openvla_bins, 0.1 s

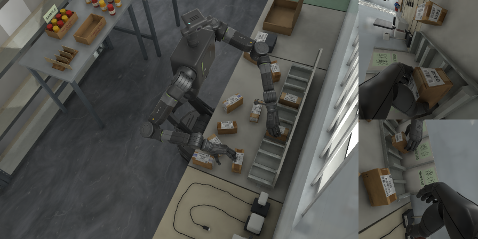R 262 227 1810, 41 81 42, 91 -38 -14, 69, tips 15 4 124, 21 88 126, 4 88 126, -13 89 122, -27 90 109. L 585 67 1950, 61 60 53, 44 -80 40, 52, tips 15 -11 124, 21 -78 125, 4 -78 125, -13 -78 121, -28 -90 109. Base. Camera 1888, -12 -50 -86

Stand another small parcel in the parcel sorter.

128 128 128 128 128 128 183 128 128 128 128 128 128 128 128 128 128 128 128 128 128 128 130 133 135 128 128 128 98 128 130 129 128 127 128 128 128 128 128 128 128 128 128 128 128 128 128
